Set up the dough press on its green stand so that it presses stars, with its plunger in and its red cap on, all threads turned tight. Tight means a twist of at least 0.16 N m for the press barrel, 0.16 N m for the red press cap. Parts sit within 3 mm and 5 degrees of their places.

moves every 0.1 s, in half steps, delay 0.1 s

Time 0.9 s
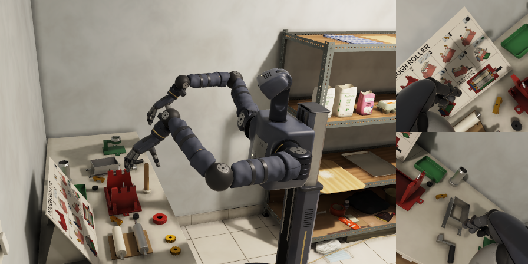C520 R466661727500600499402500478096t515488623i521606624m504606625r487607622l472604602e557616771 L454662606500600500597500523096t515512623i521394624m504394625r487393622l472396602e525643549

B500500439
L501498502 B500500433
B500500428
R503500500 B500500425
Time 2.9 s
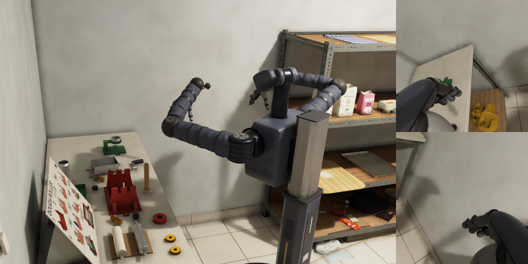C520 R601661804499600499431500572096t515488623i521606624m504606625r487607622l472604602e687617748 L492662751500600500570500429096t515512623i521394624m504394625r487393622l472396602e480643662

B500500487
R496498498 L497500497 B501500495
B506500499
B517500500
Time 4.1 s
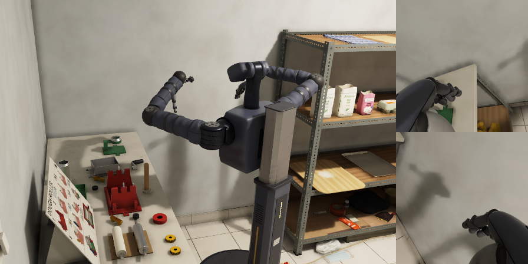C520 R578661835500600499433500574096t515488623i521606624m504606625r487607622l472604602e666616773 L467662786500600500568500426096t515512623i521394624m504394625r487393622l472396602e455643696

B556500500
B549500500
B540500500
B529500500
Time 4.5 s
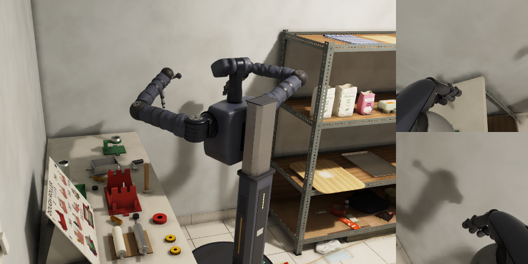C520 R562661852500600499433500574096t515488623i521606624m504606625r487607622l472604602e649616791 L451662803500600500568500426096t515512623i521394624m504394625r487393622l472396602e439643714

B517500500
hold
hold
hold
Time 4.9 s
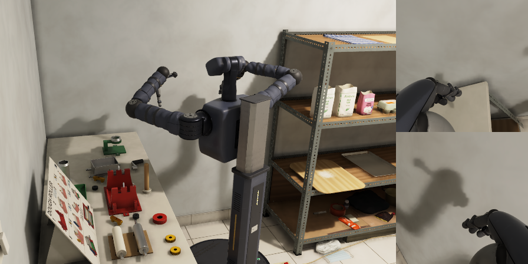C520 R558661857500600499433500574096t515488623i521606624m504606625r487607622l472604602e643616798 L447662808500600500568500426096t515512623i521394624m504394625r487393622l472396602e433643721

hold
hold
hold
hold
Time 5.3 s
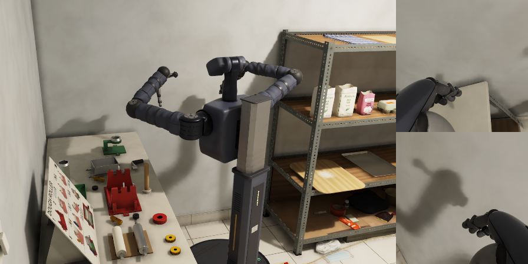C520 R558661857500600499433500574096t515488623i521606624m504606625r487607622l472604602e643616797 L447662808500600500568500426096t515512623i521394624m504394625r487393622l472396602e433643720

hold
hold
hold
R500498500
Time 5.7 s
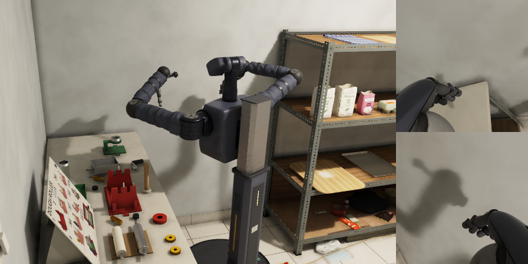C520 R558661856500600499433500574096t515488623i521606624m504606625r487607622l472604602e643616797 L447662807500600500568500426096t515512623i521394624m504394625r487393622l472396602e433643720

R500492500e500492500 L500492500e500492500
R500480500e500480500 L502480499e500480500
R500468500e500468500 L502468499e500468500
R500458497e500462500 L500458500e500460500
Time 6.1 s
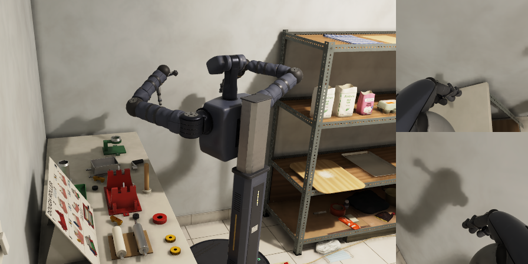C520 R558658857500600499433500574096t515488623i521606624m504606625r487607622l472604602e643614797 L448659807500600500568500426096t515512623i521394624m504394625r487393622l472396602e433641720

R500450497e500456500 L499450498e501454502
R500448500e500454500 L499448498e501454502
R500452500e500454500 L500452500e501454502
R500454500e500454500 L500454500e500454500
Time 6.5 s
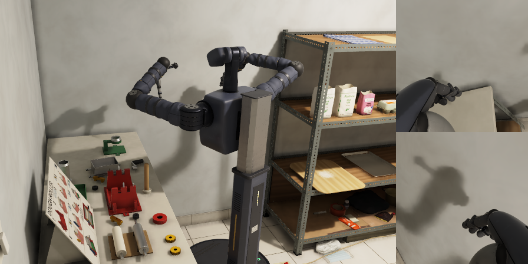C520 R558647856500600499433500574096t515488623i521606624m504606625r487607622l472604602e643605797 L447648807500600500568500426096t515512623i521394624m504394625r487393622l472396602e433632721

R500456500e500456500 L500456500e500454500
R500456500e500456500 L499456498e500456500
R499458498e500456500 L499458498e500458500
R499458498e500456500 L500458500e500458500
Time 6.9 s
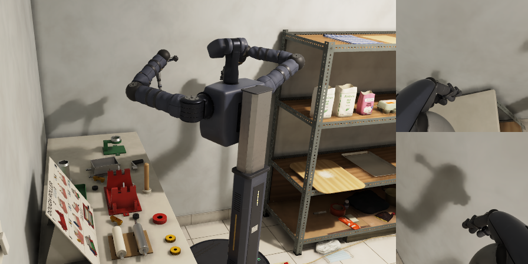C520 R558637856500600499433500574096t515488623i521606624m504606625r487607622l472604602e643595797 L447638807500600500568500426096t515512623i521394624m504394625r487393622l472396602e433622721

R500456500e500458500 L500458500e500456500
R500458500e500460500 L500458500e500458500
R500462500e500460500 L500460500e500462500
R500460500e500458500 L500460500e500460500
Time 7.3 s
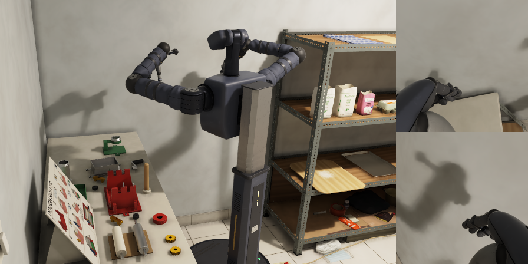C520 R558628856500600499433500574096t515488623i521606624m504606625r487607622l472604602e643586797 L447629808500600500568500426096t515512623i521394624m504394625r487393622l472396602e433612721

R500458500e500458500 L500460500e500458500
R500458500e500460500 L500458497e500458500
R500464500e500462500 L500464497e499462498
R500474500e501466502 L500474500e499468498
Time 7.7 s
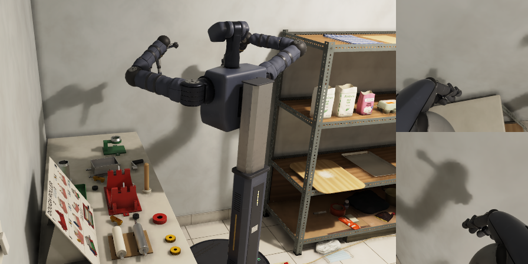C520 R558619856500600499433500574096t515488623i521606624m504606625r487607622l472604602e643577797 L447620807500600500568500426096t515512623i521394624m504394625r487393622l472396602e433603721

R499486498e501478502 L500486500e499482498
R499496498
hold
hold
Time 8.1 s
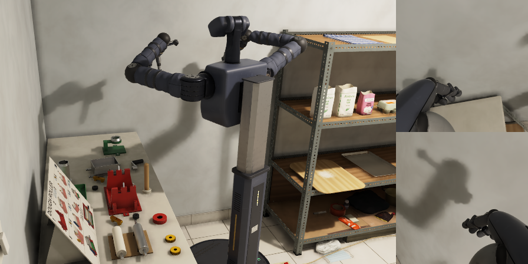C520 R558616856500600499433500574096t515488623i521606624m504606625r487607622l472604602e643572798 L447618807500600500568500426096t515512623i521394624m504394625r487393622l472396602e433599720

hold
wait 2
Li501500500r500508501l500501501
Li502500500m501500500r500538496l502520507
Li502500500m502500500r502563471l505552498
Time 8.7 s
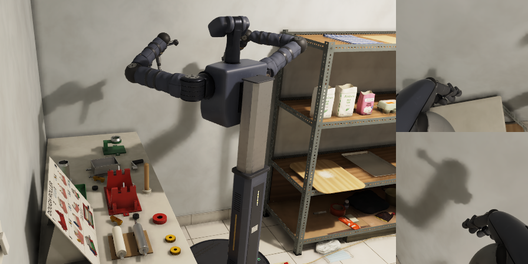C520 R558616856500600499433500574096t515488623i521606624m504606625r487607622l472604602e643572798 L447617807500600500568500426096t515512623i521394624m504394625r488395622l472396602e433599720

Lr502553450l507562471
Lr502525452l505540452
Lr501504474l502513464
Ll500500483
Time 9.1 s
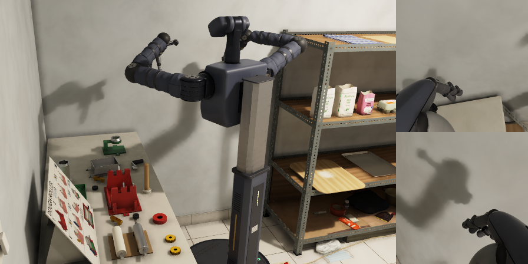C520 R558616856500600499433500574096t515488623i521606624m504606625r487607622l472604602e643572798 L448617807500600500568500426096t515512623i523394624m506394625r490460576l479462578e433599720

Lr500500498
L500498497r500500498l500499497
L500486487500498500500e495484491
L501468467503494500500e485466473
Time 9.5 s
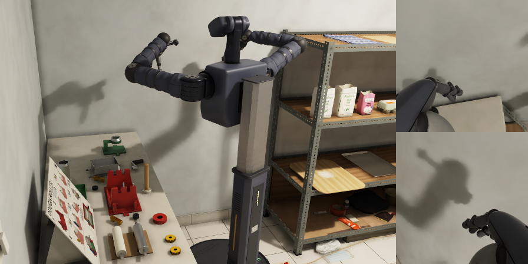C520 R558616856500600499433500574096t515488623i521606624m504606625r487607622l472604602e643572798 L448617807500600500568500426096t515512623i523394624m506394625r490460567l478462561e433599720

L505450441504488499500e478448455
L506440414503484500500e476434440
L508438391502480499500e477422423
L510446375499476498500e481414406
